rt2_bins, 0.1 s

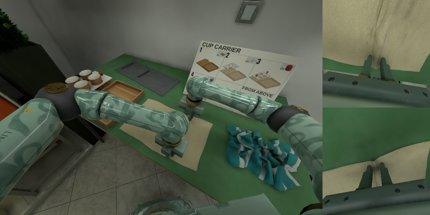R 498 -207 13, 1 0 -100, -64 -76 0, 20. L 335 -71 13, 0 0 -100, -63 -77 0, 21. Base. Head -9 49. Camera 179 -12 485, 65 -10 -75, -15 -99 0

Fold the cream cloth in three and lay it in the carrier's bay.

0 128 128 128 128 128 128 219 128 128 128 128 128 128 216 128 128 128 128 128
